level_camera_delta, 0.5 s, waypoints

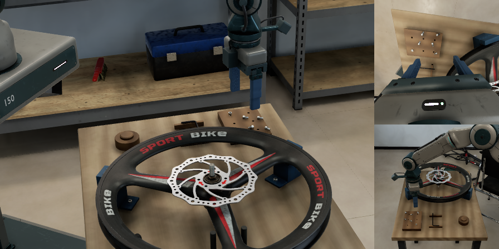R 96 629 1204, 0 100 0, 38 0 -93, 85. Camera 745, -2 50 86, 100 5 0

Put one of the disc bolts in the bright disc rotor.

R513527544501500499500
